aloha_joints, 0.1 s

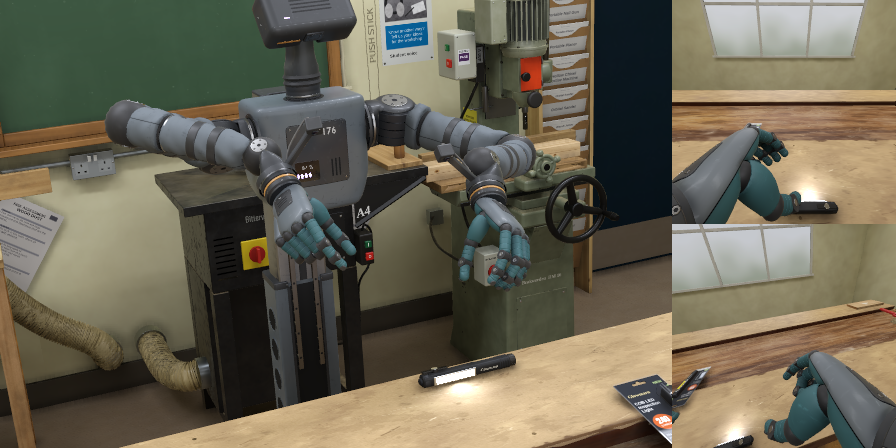R joints 124 47 -124 104 -123 42 -57, 587 -133 226, 40 55 -73, 85 -52 7, 41, tips 15 8 124, 15 85 125, 6 44 74, -10 40 66, -22 39 60. L joints 73 40 -68 92 46 -52 84, 615 80 159, 28 -56 -78, -95 -29 -14, 52, tips 15 -13 124, 21 -80 125, 4 -80 125, -12 -81 122, -27 -83 109. Torso joints 768. Camera 1873 -595 710, -90 32 -30, 35 93 -7
[1.281, 0.696, -1.183, 1.599, 0.806, -0.907, 1.461, 0.54, 0.015, -0.013, 0.124, 0.021, -0.080, 0.125, 0.004, -0.080, 0.125, -0.012, -0.081, 0.122, -0.027, -0.083, 0.109, 2.164, 0.815, -2.156, 1.814, -2.150, 0.727, -0.990, 0.43, 0.015, 0.008, 0.124, 0.015, 0.085, 0.125, 0.006, 0.044, 0.074, -0.010, 0.040, 0.066, -0.022, 0.039, 0.060, 0.768]

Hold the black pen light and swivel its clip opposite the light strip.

[1.308, 0.647, -1.252, 1.479, 0.918, -0.831, 1.289, 0.54, 0.015, -0.013, 0.124, 0.021, -0.080, 0.125, 0.004, -0.080, 0.125, -0.012, -0.081, 0.122, -0.027, -0.083, 0.109, 2.083, 0.735, -2.148, 1.606, -1.919, 0.563, -1.328, 0.43, 0.015, 0.009, 0.124, 0.015, 0.086, 0.125, 0.006, 0.044, 0.074, -0.010, 0.040, 0.067, -0.021, 0.039, 0.060, 0.767]
